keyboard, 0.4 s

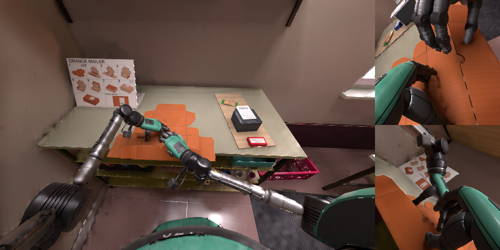R -99 486 324, -46 74 50, -49 -67 55, 42, tips 16 19 124, 21 76 125, 4 76 125, -12 77 122, -28 79 109. L -156 535 404, 2 100 3, -98 2 -20, 96, tips 12 11 123, 21 -106 124, 1 -108 125, -13 -107 122, -28 -104 102. Base. Head -7 44. Camera 549, 1 73 69, 100 -1 0

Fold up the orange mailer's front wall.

R> d1 f7 w3 i1 j1 x5 thumb -2 -2 1 L> thumb 3 1 -1 middle 2 1 0
